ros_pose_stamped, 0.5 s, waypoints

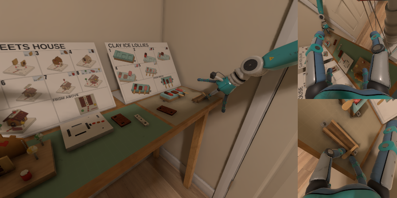R 465 -601 20, 63 9 -77, 15 -99 1, 18, tips 0 -15 124, 96 0 108, 0 16 123, -95 0 110. L 376 117 265, -19 -82 -54, -97 25 -4, 126, tips 0 73 123, 73 0 123, 0 -73 123, -73 0 123. Base. Camera 155 -49 265, 77 -48 -43, -53 -85 0
right_pose: {position: {x: 0.4647, y: -0.6013, z: 0.0202}, orientation: {x: -0.938, y: -0.075, z: -0.338, w: 0.019}}
right_gripper: {position: 0.0178}
right_thumb: {thumb_x: 0.0000, thumb_y: -0.0155, thumb_z: 0.1236}
right_index: {index_x: 0.0962, index_y: 0.0000, index_z: 0.1085}
right_middle: {middle_x: 0.0000, middle_y: 0.0157, middle_z: 0.1234}
right_ring: {ring_x: -0.0951, ring_y: 0.0000, ring_z: 0.1096}
left_pose: {position: {x: 0.3757, y: 0.1172, z: 0.2650}, orientation: {x: 0.529, y: -0.700, z: 0.305, w: 0.369}}
left_gripper: {position: 0.1261}
left_thumb: {thumb_x: 0.0000, thumb_y: 0.0727, thumb_z: 0.1231}
left_index: {index_x: 0.0728, index_y: 0.0000, index_z: 0.1231}
left_middle: {middle_x: 0.0000, middle_y: -0.0728, middle_z: 0.1231}
left_ring: {ring_x: -0.0728, ring_y: 0.0000, ring_z: 0.1231}
base: {forward: 0.0000, left: 0.0000, turn_left: 0.000}

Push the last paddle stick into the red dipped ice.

right_pose: {position: {x: 0.4657, y: -0.6008, z: 0.0192}, orientation: {x: -0.938, y: -0.075, z: -0.338, w: 0.019}}
right_gripper: {position: 0.0054}
right_thumb: {thumb_x: 0.0000, thumb_y: -0.0095, thumb_z: 0.1236}
right_index: {index_x: 0.0956, index_y: 0.0000, index_z: 0.1084}
right_middle: {middle_x: 0.0000, middle_y: 0.0097, middle_z: 0.1234}
right_ring: {ring_x: -0.0964, ring_y: 0.0000, ring_z: 0.1089}
left_pose: {position: {x: 0.3757, y: 0.1174, z: 0.2650}, orientation: {x: 0.529, y: -0.701, z: 0.305, w: 0.369}}
